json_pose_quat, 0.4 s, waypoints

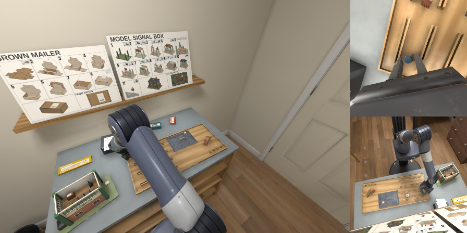R 575 80 32, 17 -29 -94, -86 -52 0, 33. Base. Camera 16 111 755, 68 -39 -62, -50 -87 0
{"arm": {"position": [0.575, 0.080, 0.032], "rotation": [0.087, 0.858, -0.484, 0.151], "gripper": 0.033}, "base": [0.000, 0.000, 0.000]}

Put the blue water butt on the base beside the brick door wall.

{"arm": {"position": [0.576, 0.079, 0.032], "rotation": [0.083, 0.858, -0.485, 0.150], "gripper": 0.022}}
